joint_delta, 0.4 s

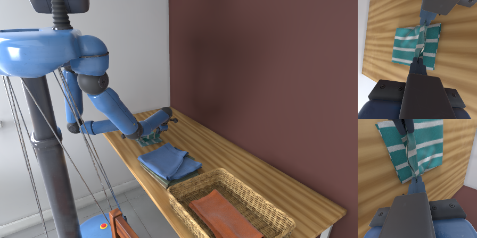R joints -31 29 64 30 -75 -151, 534 182 70, 1 57 -82, 2 82 57, 3. L joints -32 -14 115 -42 -89 17, 416 185 74, 48 49 -73, -2 -82 -57, 2. Torso joints 690. Base. Camera -108 -1175 805, 47 79 -39, 86 -51 0

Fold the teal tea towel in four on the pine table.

R516489448531554445498 L470512422479522558498 B500500500
